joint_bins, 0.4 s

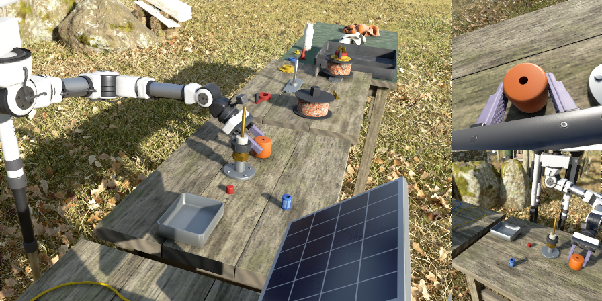R joints -72 79 85 93 100 37 1, 908 171 35, 79 -30 -53, -35 -94 0, 54. Torso joints 518. Camera 865 -1024 612, -5 89 -45, 99 8 6

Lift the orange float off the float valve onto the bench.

128 127 129 128 129 127 128 158 128
